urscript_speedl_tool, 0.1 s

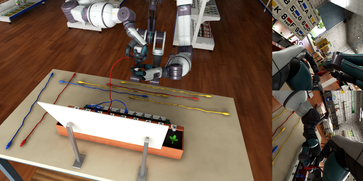R 11 587 912, -29 77 -57, 89 0 -45, 12, tips 24 35 133, 26 81 135, 9 54 92. L 4 634 912, -89 0 46, 46 -1 89, 0, tips 25 -45 132, 29 -71 135, 9 -56 78. Base. Camera 861, 3 66 75, 100 -4 0

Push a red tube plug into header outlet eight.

speedl(in_tool([0.010, 0.007, 0.039, -0.06, -0.30, 0.05]), a=5) # right
rq_move(229) # right
set_thumb([0.000, 0.000, 0.000]) # right
set_index([0.000, 0.000, 0.000]) # right
set_middle([0.000, 0.000, 0.000]) # right
speedl(in_tool([0.000, 0.000, 0.000, 0.00, 0.00, 0.00]), a=5) # left
rq_move(255) # left
set_thumb([0.000, 0.000, 0.000]) # left
set_index([0.000, 0.000, 0.000]) # left
set_middle([0.000, 0.000, 0.000]) # left
set_base([0.000, 0.000, 0.00])
